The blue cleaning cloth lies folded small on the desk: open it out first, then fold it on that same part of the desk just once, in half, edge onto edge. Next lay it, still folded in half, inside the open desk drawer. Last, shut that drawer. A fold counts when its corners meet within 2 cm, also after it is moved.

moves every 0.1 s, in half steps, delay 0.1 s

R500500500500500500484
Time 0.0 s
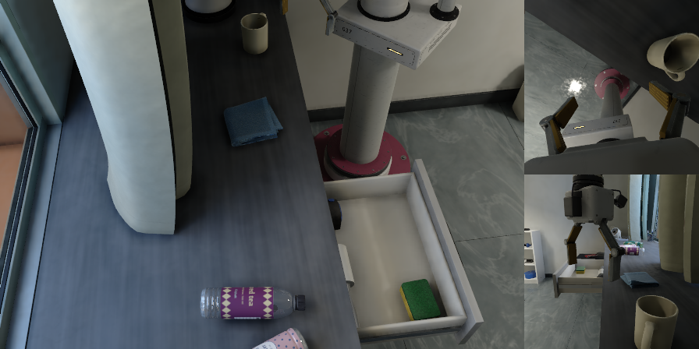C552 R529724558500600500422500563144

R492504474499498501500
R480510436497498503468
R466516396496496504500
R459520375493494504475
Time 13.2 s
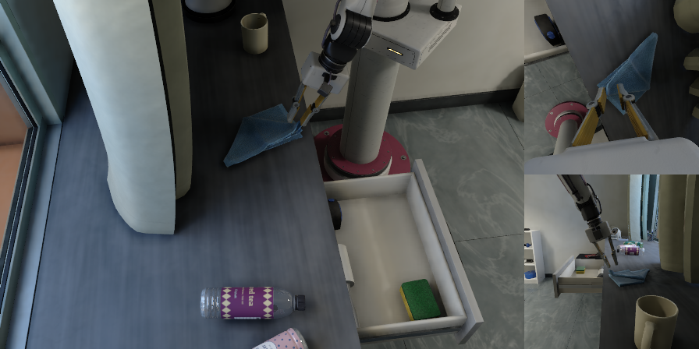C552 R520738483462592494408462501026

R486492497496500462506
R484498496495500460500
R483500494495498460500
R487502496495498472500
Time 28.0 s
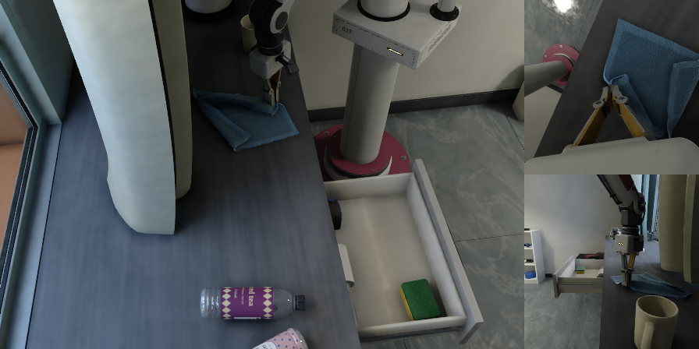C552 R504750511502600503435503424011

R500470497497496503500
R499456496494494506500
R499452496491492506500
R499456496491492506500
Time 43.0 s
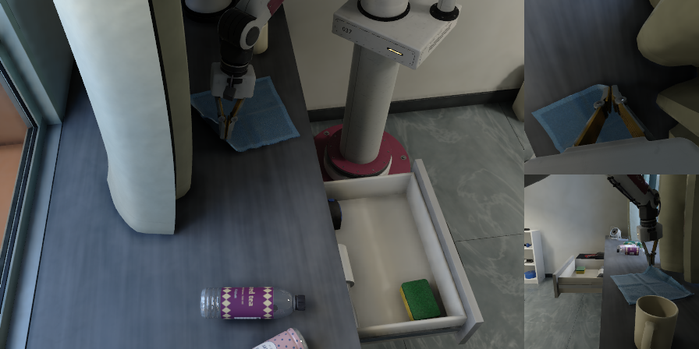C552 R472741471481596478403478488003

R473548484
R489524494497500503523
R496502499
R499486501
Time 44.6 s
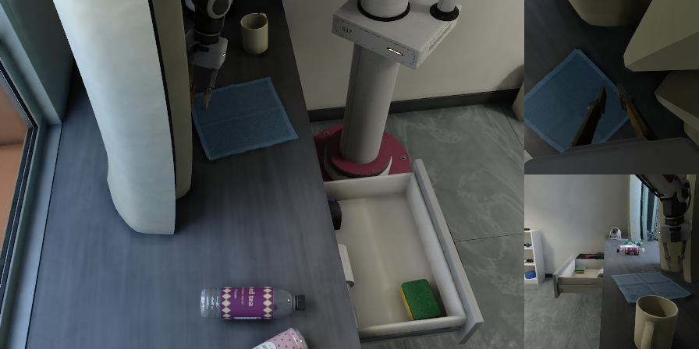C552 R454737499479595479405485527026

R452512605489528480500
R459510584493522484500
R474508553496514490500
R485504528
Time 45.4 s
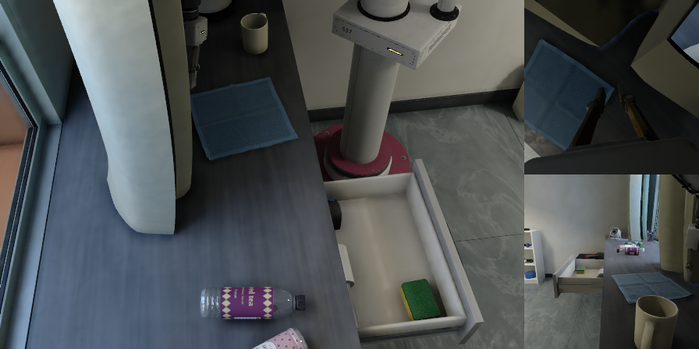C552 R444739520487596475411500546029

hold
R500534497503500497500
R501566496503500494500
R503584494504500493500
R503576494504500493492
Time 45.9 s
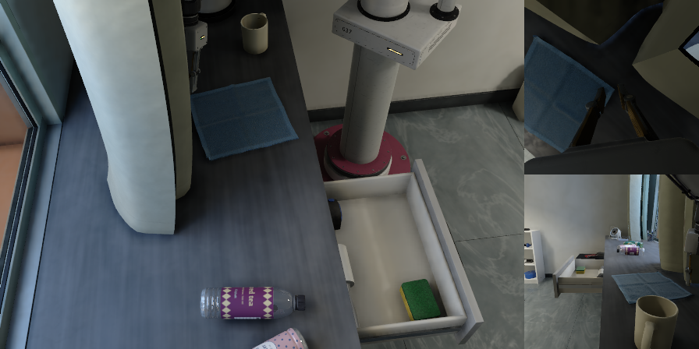C552 R445745520489596476411501546029

R506550494
R507528493503500497484
R509510494
R511504494500500500494
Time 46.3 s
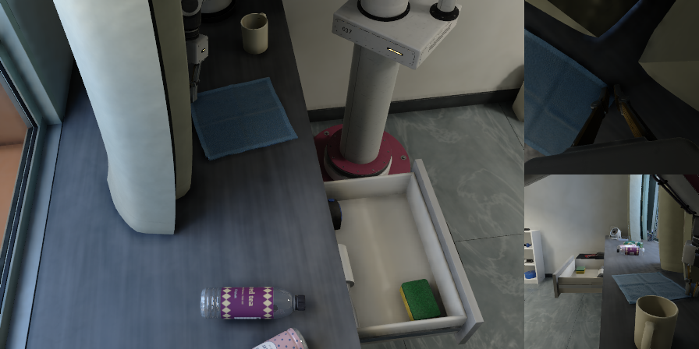C552 R445752519491597478411502546013

R514504495500500500494
R516504493500500500495
R513502493
R510496496
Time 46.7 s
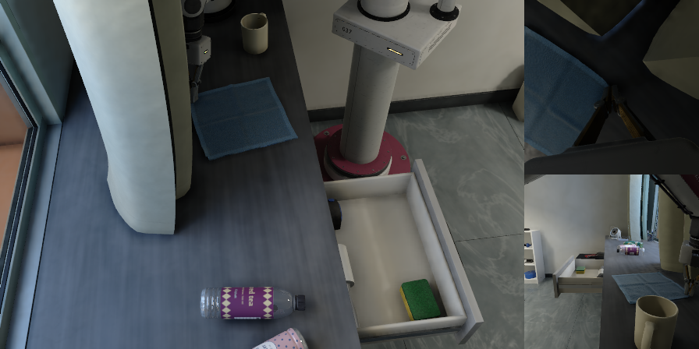C552 R447753518491597478411502546002

R509478494
R510460496
R509458494
hold
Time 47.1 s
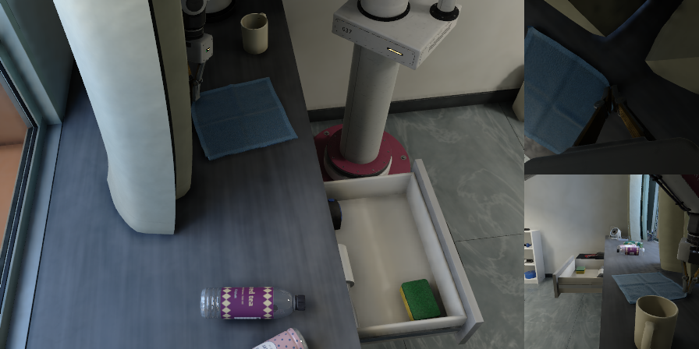C552 R449749517491597478411502546002

hold
hold
hold
R510478504506492509500
R520458509513482516500
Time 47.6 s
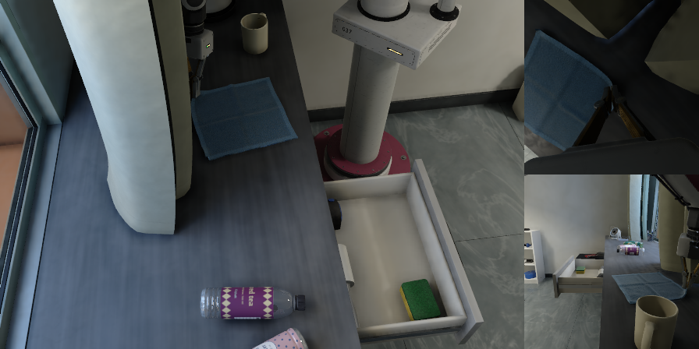C552 R449747517491597478411502546002

R531438512520472523500
R538432516524468524500
R552428519524466519500
R572424525522464514500
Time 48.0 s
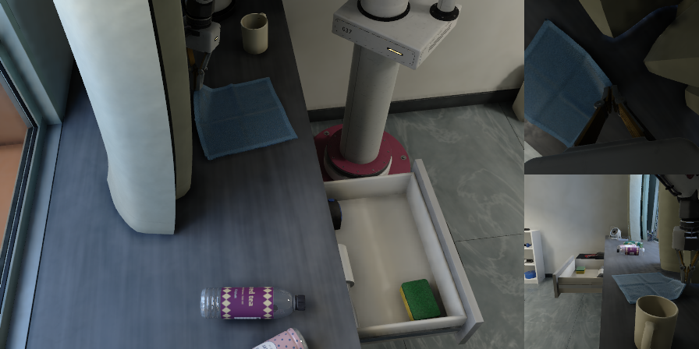C552 R453739518484597484407491535002

R593428532518462507500
R610438538517460503500
R621460541516458502500
R627482544514458503500
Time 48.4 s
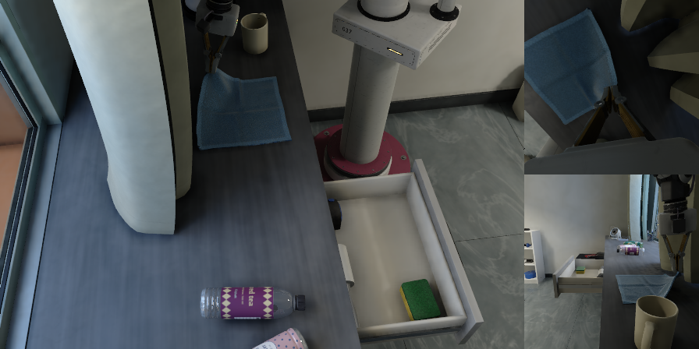C552 R466728523480597490403481514002

R625510543513460507500
R618530541510462510500
R599540532506466511500
R576540526504472510500
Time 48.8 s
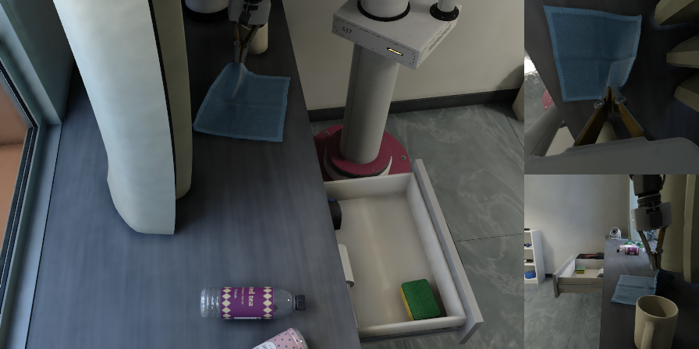C552 R485727529478597493403477492002

R546528516
hold
R508506503500496500500
R503502500500498500500
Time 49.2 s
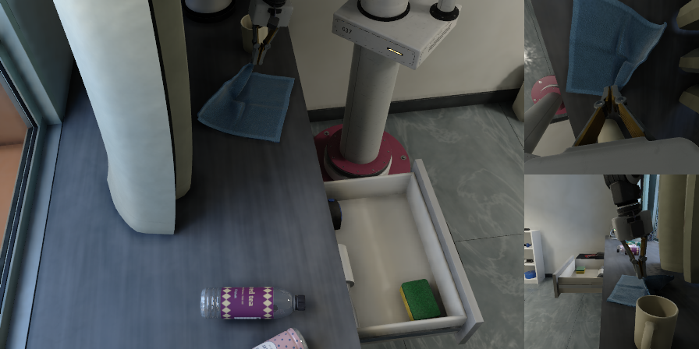C552 R494732533474596491406473480002

hold
hold
hold
hold
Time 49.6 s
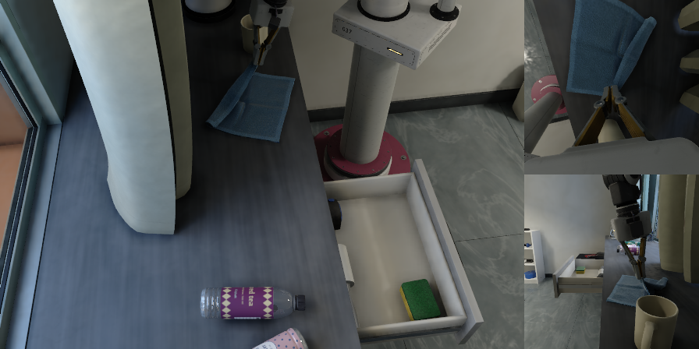C552 R495733533474596491406473479002

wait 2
R537514500501494507500
R574528501503488514500
R603550503504482516500
R605562504504478513500
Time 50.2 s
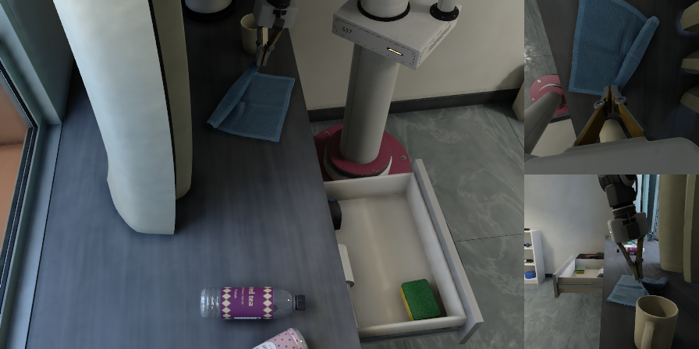C552 R499734533472596491407471477002

R588568504503476506500
R568562504501478501500
R542544503
hold
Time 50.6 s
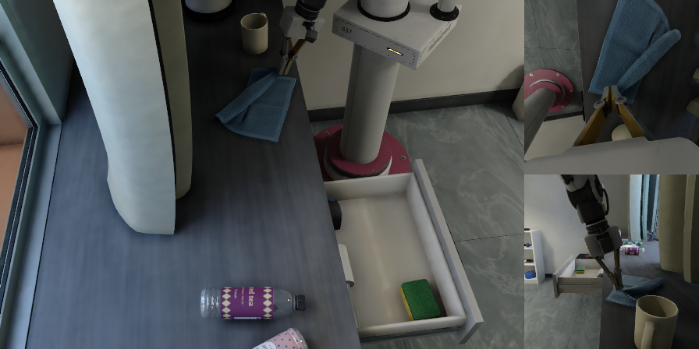C552 R512743533467594490412466467002

hold
hold
hold
hold
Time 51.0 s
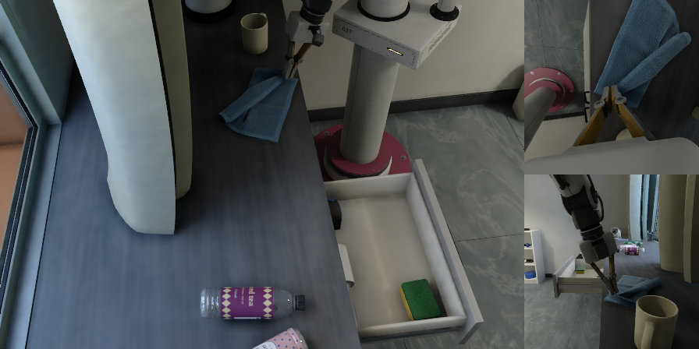C552 R516747533468594488413466464002

hold
R511510503504500499500
R521518505506500497519
R523516506
R516508504503498497524
R506496503
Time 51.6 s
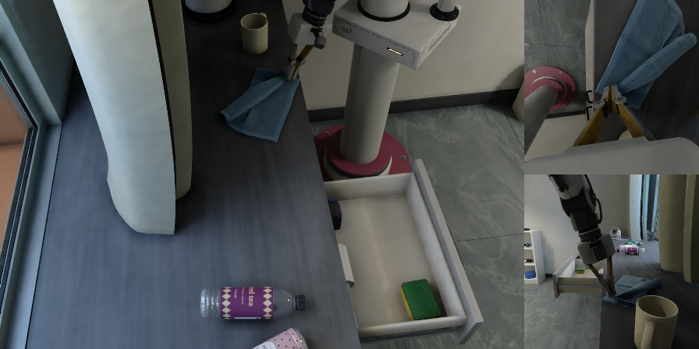C552 R518749534469595491413468463002

R500484500500500500500
R496452496499504499500
R492424489499508496500
R478422474497518489500
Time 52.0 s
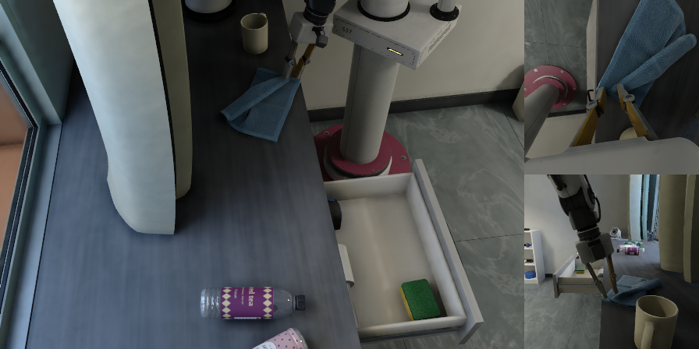C552 R519747534470595491413469463026

R464440463497528480500
R450462451496538476500
R443474447496542473500
R439478443496542473500
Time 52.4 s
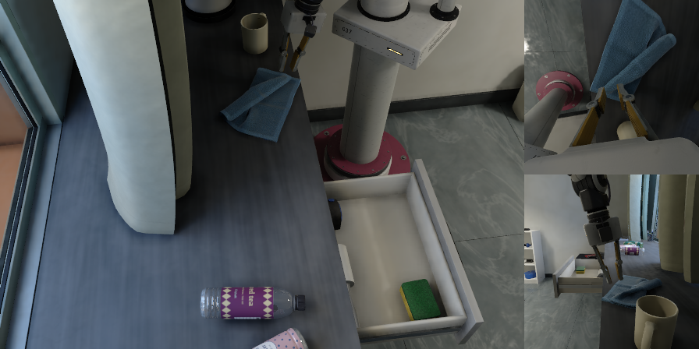C552 R514736530476597493407475475026

R439482443496542473500
R440484441495544477500
R441486443495544480500
R444488443490546487500
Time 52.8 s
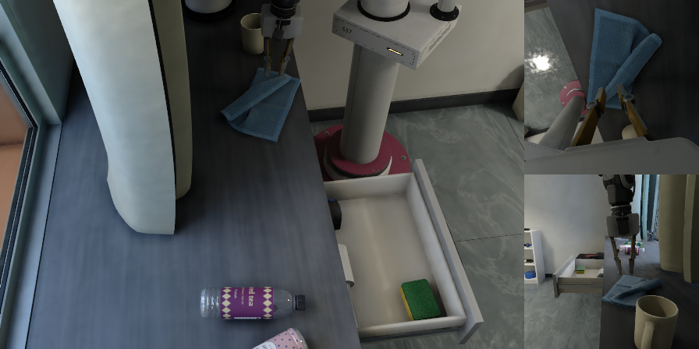C552 R505733521489599495401489497026

R447490443489546494500
R453494443487548498500
R454496441487548501503
R454496441486550503500
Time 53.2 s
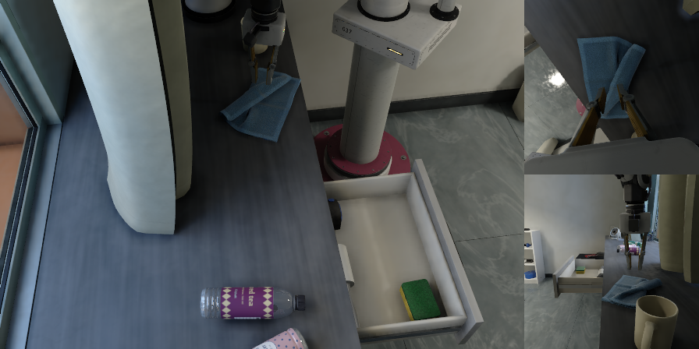C552 R496731512493599492403495523026

R454498441486548503500
R454498441486550503500
R456498440486548503504
R456498440487548504500
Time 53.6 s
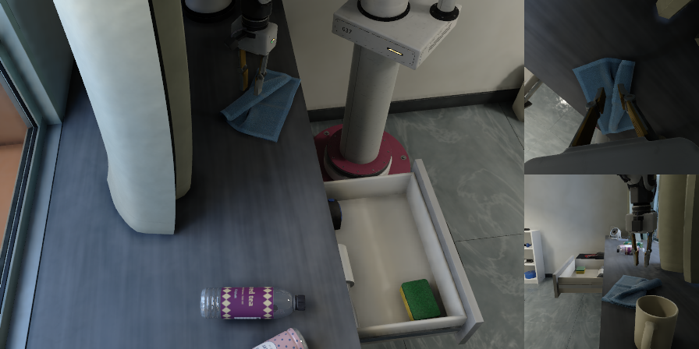C552 R489731503490599487412497548029

R460498444489544503500
R471500461491532503500
hold
R493500493
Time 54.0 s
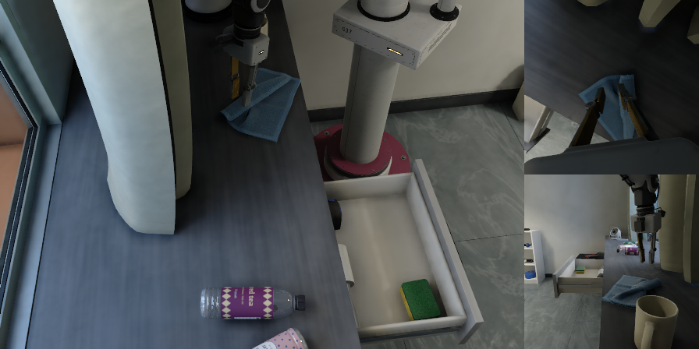C552 R483731494485598485426499568030

hold
hold
hold
R480530514503502497504
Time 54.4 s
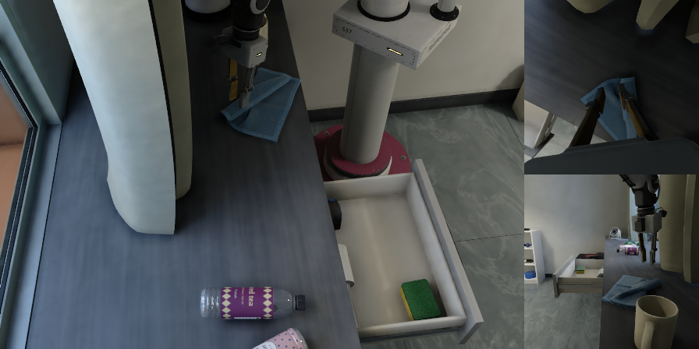C552 R482731493484597484428500570030

R463560528507504493506
R453586535509504492500
R460592531509504492500
R474580519507502493500
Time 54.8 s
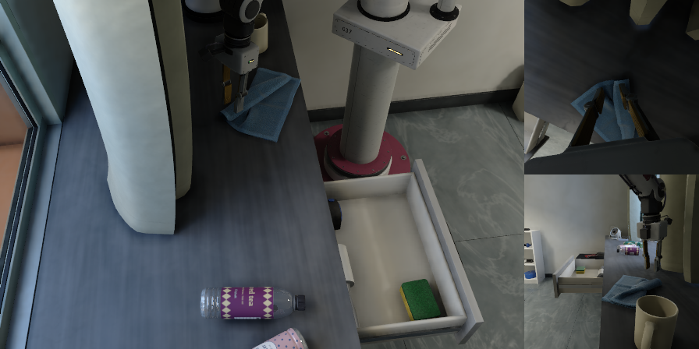C552 R477739497487598487429500571036

R487568510
R494544503503500497500
hold
hold
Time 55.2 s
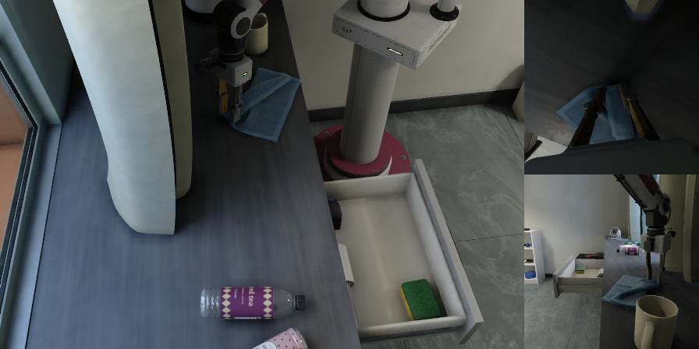C552 R474749499490599490430500571036

hold
hold
R503504497508500509500
R504506496517500514490
R504506496518500516490
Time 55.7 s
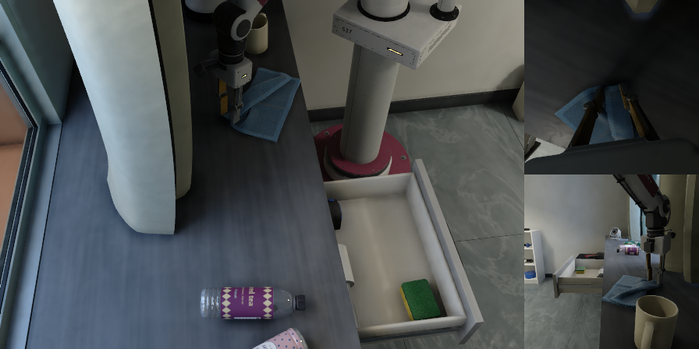C552 R474750499488599492430498571036

R500504500511500511490
R496502504
R494502506501500501490
R493502507500500500490
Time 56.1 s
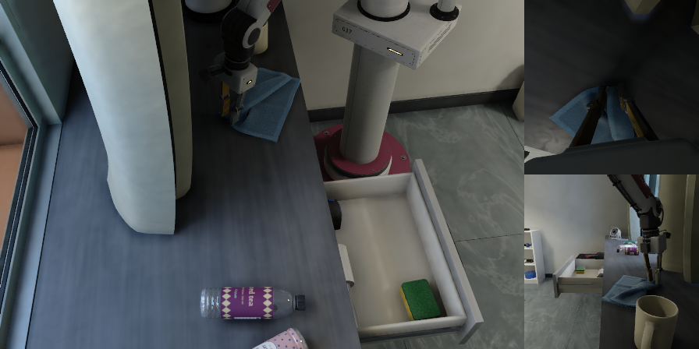C552 R475751498483598498430489571026

R493502507500500500491
R494500506500500500492
R497492503500500500495
R504468499499500501500
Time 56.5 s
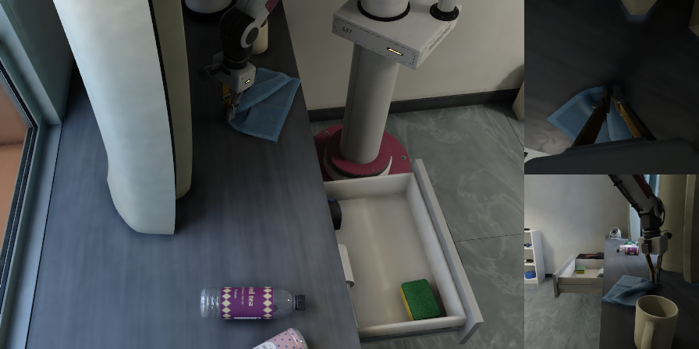C552 R473751499482598498430489571005

R509444494496500504500
R511446494
R507464496
R504486499500500500490
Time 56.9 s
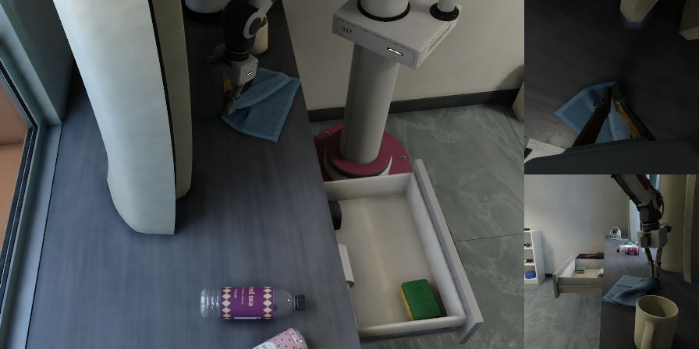C552 R474744499481598496431489571005

R500498500
R500500500500500500500
hold
hold
hold
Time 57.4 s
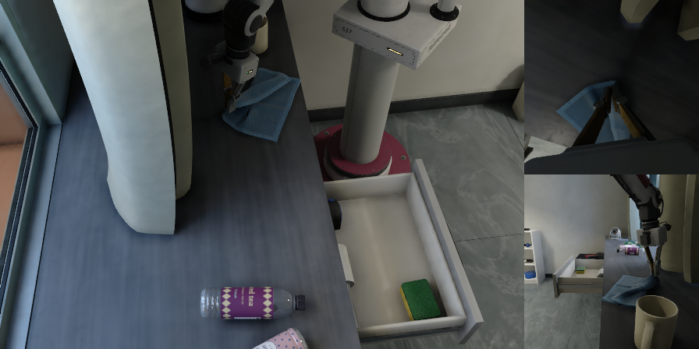C552 R475743499481598497431489571004

R514476486494488497500
R530454471489476494500
R546442458483464491500
R557452453482460490500
R567480454485458487500
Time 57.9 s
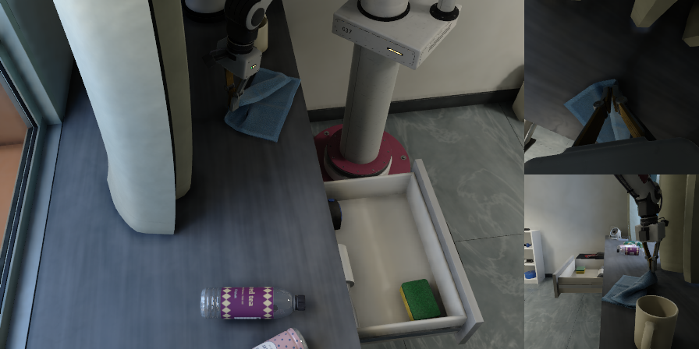C552 R478738495483598491424493565004

R576506454486458486500
R577534459488458481500
R573552463486462480500
R561560468488466479500
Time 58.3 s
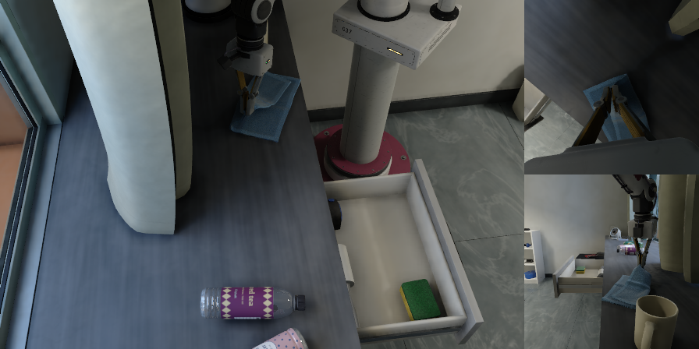C552 R489737488493598480412503547004

R550560474489472480500
R531542483492480486500
R517524492
R506508497497496494500
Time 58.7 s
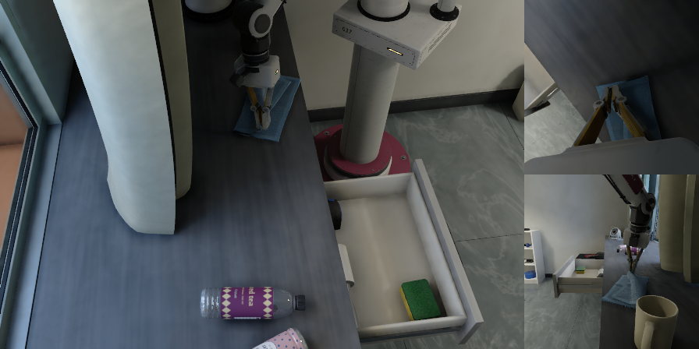C552 R497746484507597475406515531004

hold
R500500500
hold
hold
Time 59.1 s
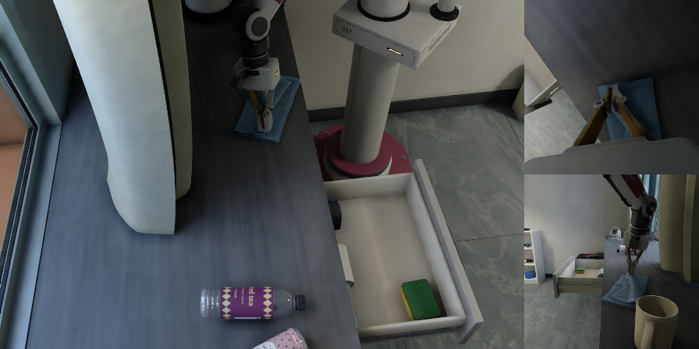C552 R498747484509596474406517529004

R509502497500500500516
R514504495500500500530
R523504492
R523494495500498500521
R515460513501500504500
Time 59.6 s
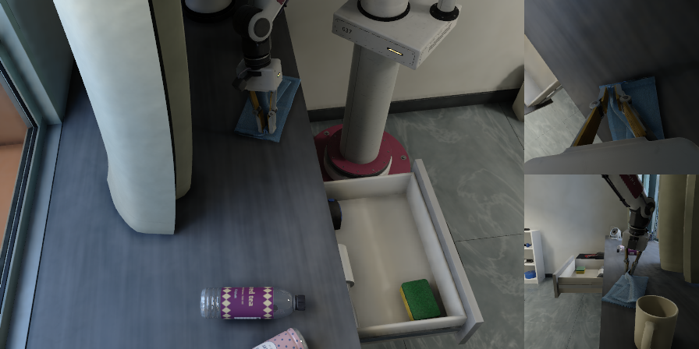C552 R500747483509596474406517530028

R502426537504500510486
R483416575512504519500
R468430604524504524481
R463452611528506526500
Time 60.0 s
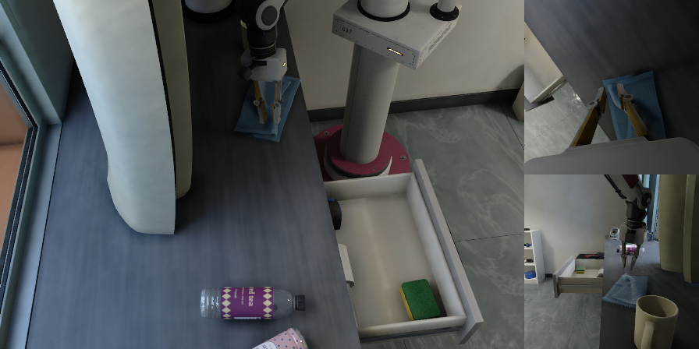C552 R501739487505597475405513530020

R465468599527506522500
R478482566520504514500
R487492535
hold
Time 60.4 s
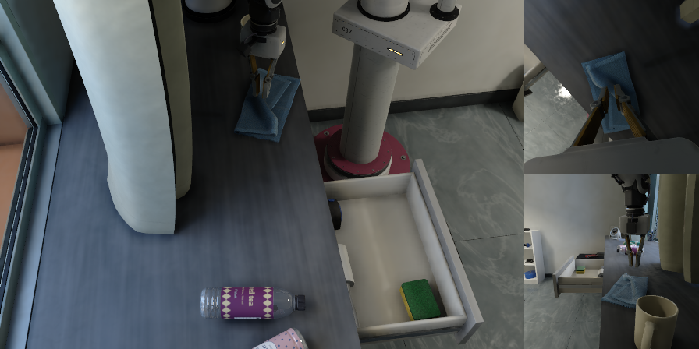C552 R496733501494599487406498533014

hold
R500500500
hold
R498516516503496497524
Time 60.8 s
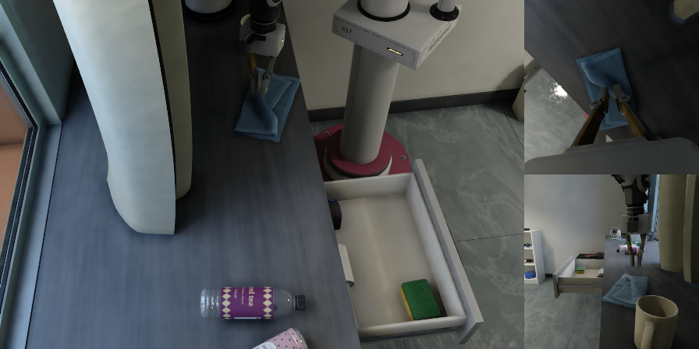C552 R495732504491599491406495533014

R494546545510490493500
R491576562514488489529
R491594556514488486500
R494592537513492487500
